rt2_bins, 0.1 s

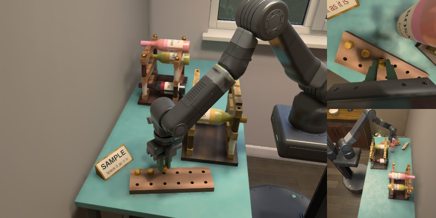R 573 289 52, 0 0 -100, -68 -73 0, 20. Base. Camera 452 985 757, 15 -82 -55, -98 -19 1

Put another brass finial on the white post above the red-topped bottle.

0 128 128 146 128 128 128 255 128 128 128
